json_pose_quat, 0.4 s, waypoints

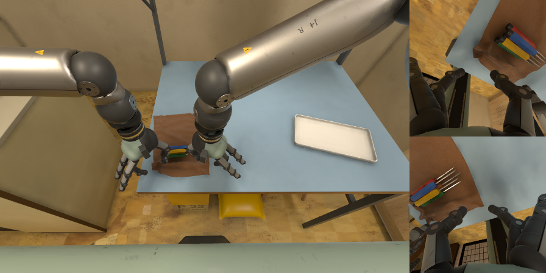R 393 -12 65, 5 3 -100, -32 -95 -4, 40, tips 0 -30 145, 23 103 129, 0 28 146, -23 98 133. L 376 150 65, -11 -13 -98, 54 -84 5, 48, tips 0 33 144, 23 -103 129, 0 -32 146, -23 -102 129. Base. Camera 127 0 574, 57 -1 -82, -1 -100 0
{"right": {"position": [0.393, -0.012, 0.065], "rotation": [0.018, -0.986, 0.162, -0.020], "gripper": 0.040, "thumb": [0.000, -0.030, 0.145], "index": [0.023, 0.103, 0.129], "middle": [0.000, 0.028, 0.146], "ring": [-0.023, 0.098, 0.133]}, "left": {"position": [0.376, 0.150, 0.065], "rotation": [0.047, 0.956, 0.280, -0.074], "gripper": 0.048, "thumb": [0.000, 0.033, 0.144], "index": [0.023, -0.103, 0.129], "middle": [0.000, -0.032, 0.146], "ring": [-0.023, -0.102, 0.129]}, "base": [0.000, 0.000, 0.000]}

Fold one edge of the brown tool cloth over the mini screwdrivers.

{"right": {"position": [0.369, -0.014, 0.060], "rotation": [0.020, -0.997, -0.060, -0.037], "middle": [0.000, 0.027, 0.146], "ring": [-0.023, 0.102, 0.129]}, "left": {"position": [0.352, 0.148, 0.058], "rotation": [0.020, 0.996, 0.068, -0.060], "index": [0.023, -0.103, 0.128], "ring": [-0.023, -0.103, 0.129]}}
